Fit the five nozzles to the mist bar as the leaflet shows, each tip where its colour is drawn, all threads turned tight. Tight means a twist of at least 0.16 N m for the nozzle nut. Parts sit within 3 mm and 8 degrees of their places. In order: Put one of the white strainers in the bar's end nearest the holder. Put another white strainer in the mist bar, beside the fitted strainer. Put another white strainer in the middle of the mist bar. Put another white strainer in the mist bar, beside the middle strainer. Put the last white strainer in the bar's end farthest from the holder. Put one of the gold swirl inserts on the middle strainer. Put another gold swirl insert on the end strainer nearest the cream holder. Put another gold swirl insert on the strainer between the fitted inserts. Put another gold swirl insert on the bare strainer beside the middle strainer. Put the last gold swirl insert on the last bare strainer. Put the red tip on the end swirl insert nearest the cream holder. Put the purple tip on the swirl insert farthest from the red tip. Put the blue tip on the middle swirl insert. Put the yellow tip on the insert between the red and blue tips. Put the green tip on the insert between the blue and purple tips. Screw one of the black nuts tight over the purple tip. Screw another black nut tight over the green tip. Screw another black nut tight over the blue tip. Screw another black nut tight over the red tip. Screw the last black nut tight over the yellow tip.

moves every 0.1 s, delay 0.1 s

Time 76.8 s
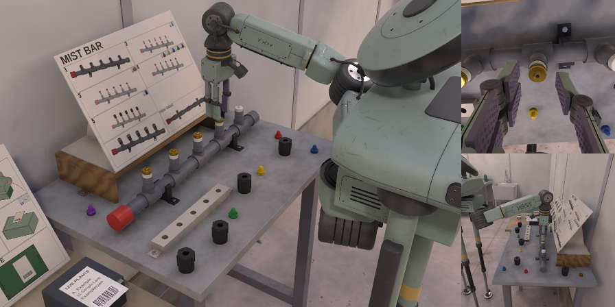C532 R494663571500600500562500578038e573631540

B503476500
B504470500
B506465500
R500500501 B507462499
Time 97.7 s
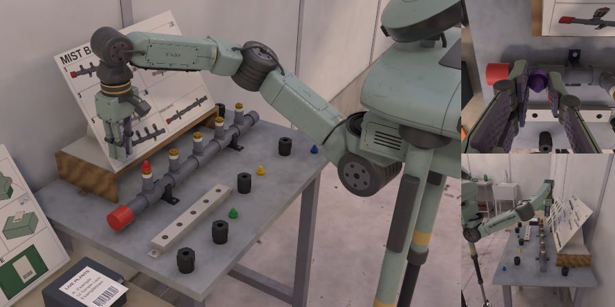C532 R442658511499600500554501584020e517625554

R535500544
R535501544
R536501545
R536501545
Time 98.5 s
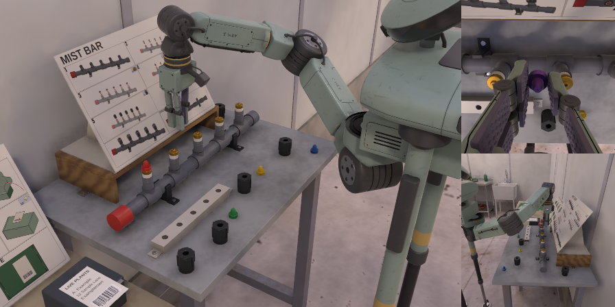C532 R472658547499600500554501584020e550628580

R536500545e542507513
R535500545e542504509
R536500545e545495503
R536501544e544495501
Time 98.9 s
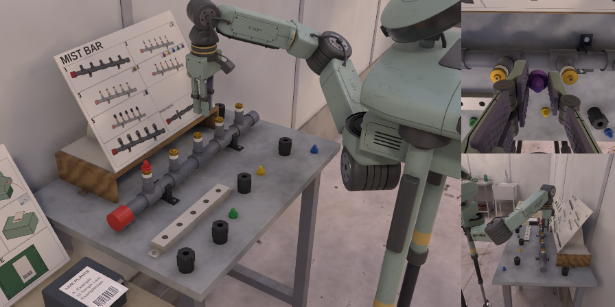C532 R486658566499600500554501584020e568631586

R535500543
R534500542
R530500537
R523500529e522500498
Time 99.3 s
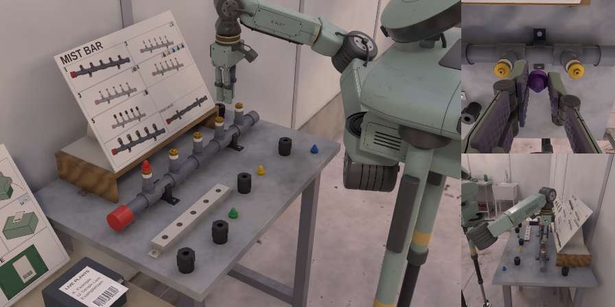C532 R501658584499600499554501584020e585631587

R513500516e513494496
R505500506
hold
hold
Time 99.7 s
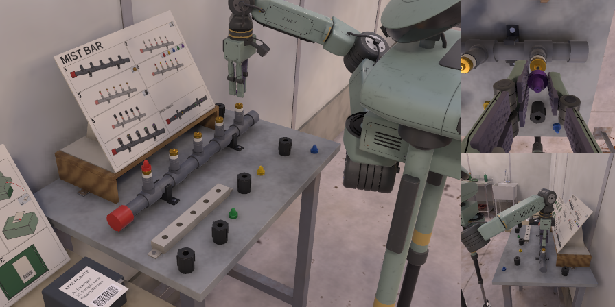C532 R508658592500600500554500584020e591631586

hold
R500507500
R500514500
R500517500
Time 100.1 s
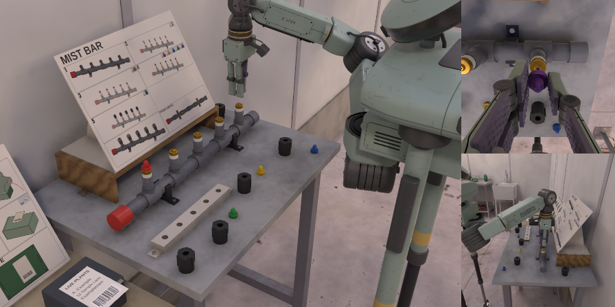C532 R507659592500600500554500584020e591632586

R500516500
R500513500
R500509500
R500505499
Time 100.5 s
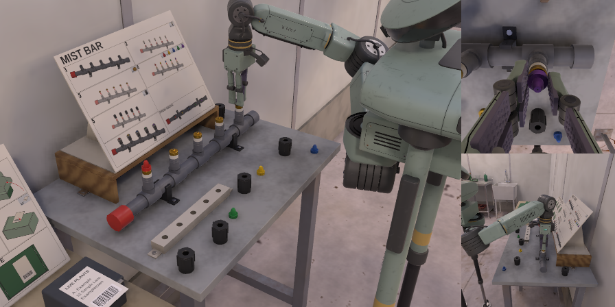C532 R507665592500600500554500584020e592635588

hold
R500501500
hold
R500501500500501500518
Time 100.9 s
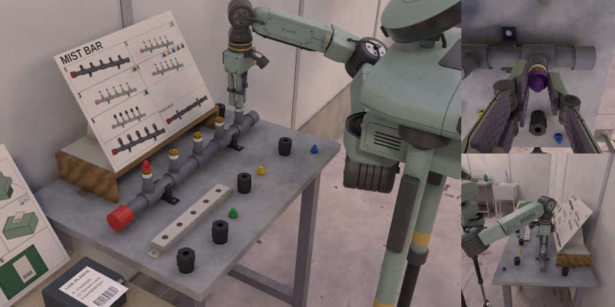C532 R507666592500600500554500584020e592636588

hold
R500500500500500500500
hold
hold
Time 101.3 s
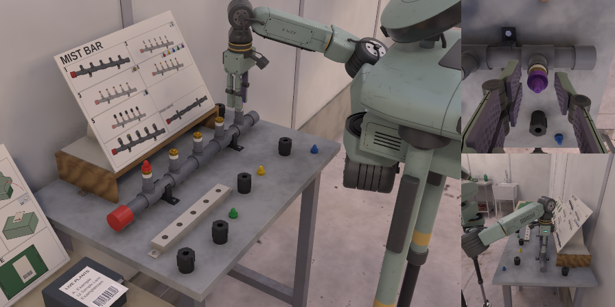C532 R507667592500600500554500584038e593636588

hold
R500498500
R500486500
R503474499
R516469494
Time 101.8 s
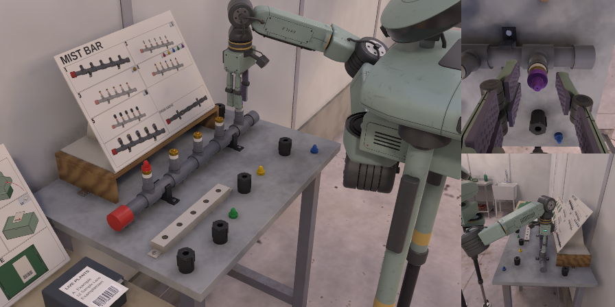C532 R507664592500600500554500584038e592635587

R530475489
R540490485
R546506484e548498486
R547515483e554496480
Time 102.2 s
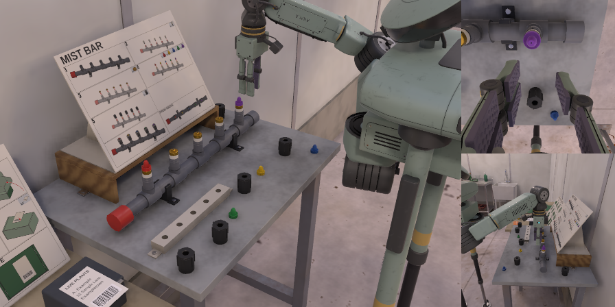C532 R518655588499600500554500584038e600631585

R549517482e552503479
R549518482e549512480
R547518483e549507473
R546521483e548507469
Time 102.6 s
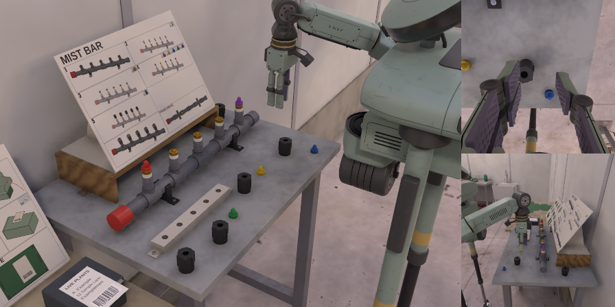C532 R537661581499600501554500584038e622633577

R544525483e543517472
R538533487e539518472
R530538490e534512471
R519537493e522511480
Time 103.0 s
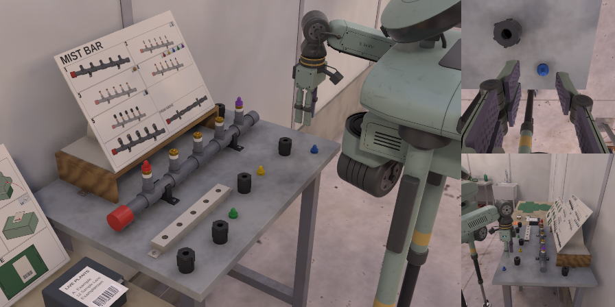C532 R555672575499600501554500584038e641638564

R509530496
R503518499
hold
hold
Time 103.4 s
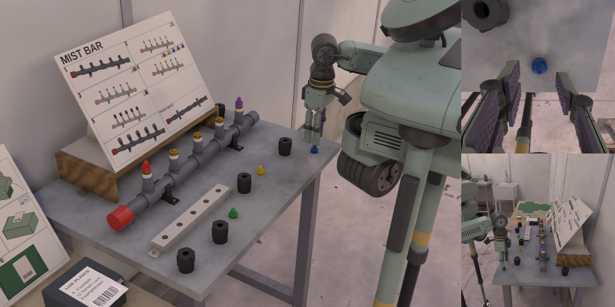C532 R561684573500600500554500584038e648643559

hold
R500511500
R500521501
R499524501
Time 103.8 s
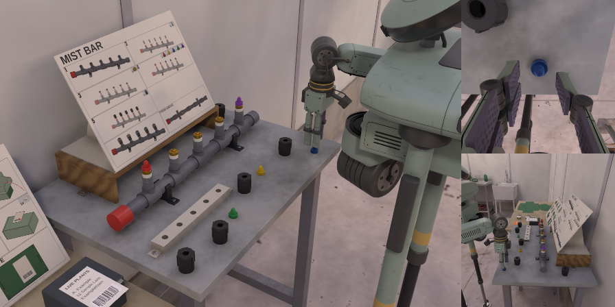C532 R561687573500600500554500584038e648644559

R499520501
R500512500
hold
hold
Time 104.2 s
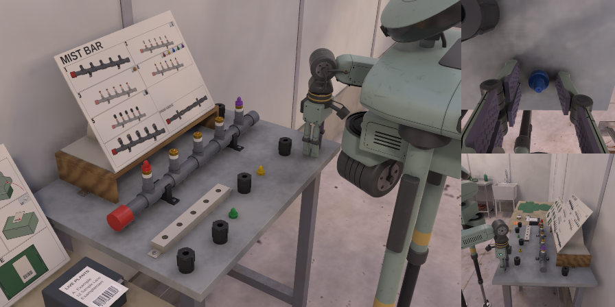C532 R561694573500600500554500584038e649649560

hold
R500500500500500500475
hold
hold
hold
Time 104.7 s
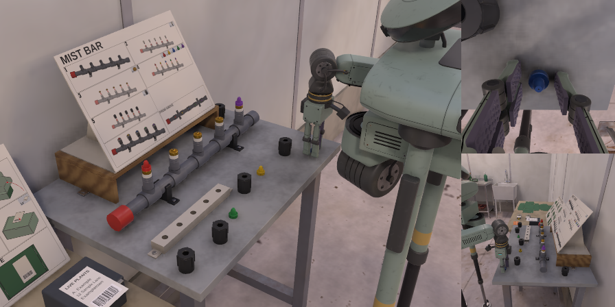C532 R561694573500600500554500584029e649649560

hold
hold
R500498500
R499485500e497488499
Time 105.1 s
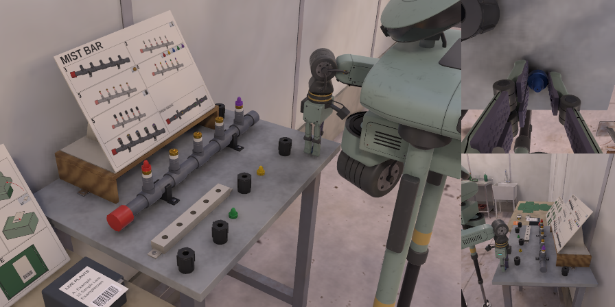C532 R561694573500600500554500584020e649649560

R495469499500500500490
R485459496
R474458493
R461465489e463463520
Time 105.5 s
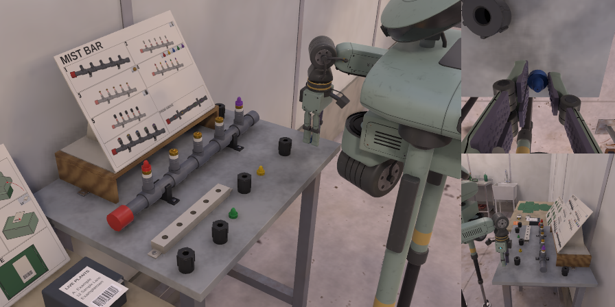C532 R558683572500600500554500584021e646642561

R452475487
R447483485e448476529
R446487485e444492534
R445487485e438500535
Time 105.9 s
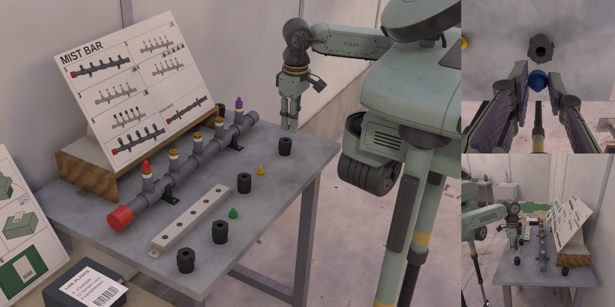C532 R540672567501600500554500584021e628628570

R445488485e438495526
R445488484
R447488485e441489511
R446487485e438496510
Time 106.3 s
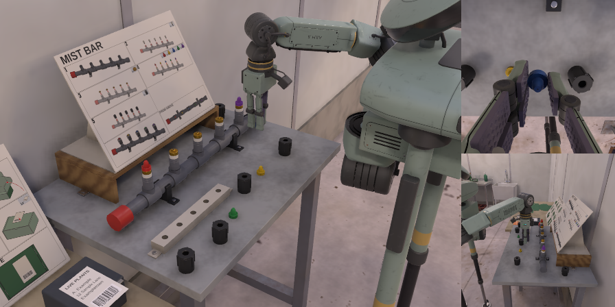C532 R517666561501600500554500584020e603625581

R446488486
R445488485
R447487485e440499497
R454489487e448505497
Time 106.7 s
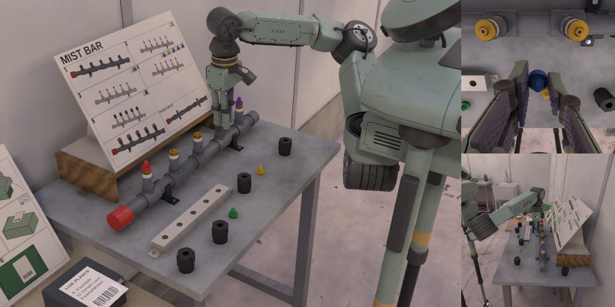C532 R495661554501600499554500584020e578622583

R465493491
R481496495
R494498499
R500500501
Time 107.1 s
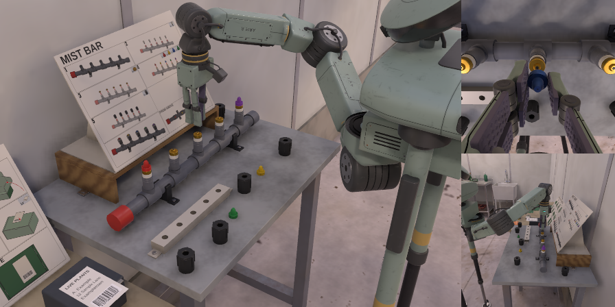C532 R480658550500600500554500584020e561622580

hold
hold
hold
R500507500
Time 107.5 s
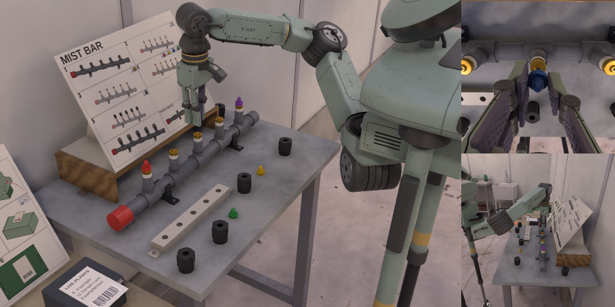C532 R480658550500600500554500584020e561623581

R500514500
R501518500
R501516500
R501513500
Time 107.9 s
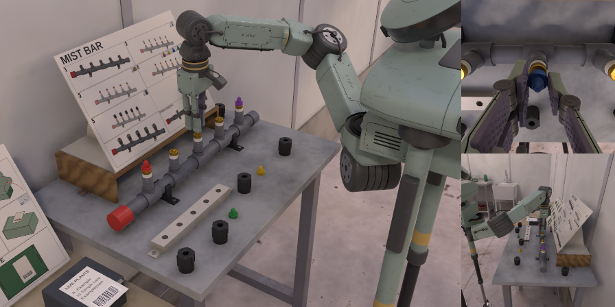C532 R480663550500600500554500584020e561625582

R500509500
hold
R500501500
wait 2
R500501500500500499518
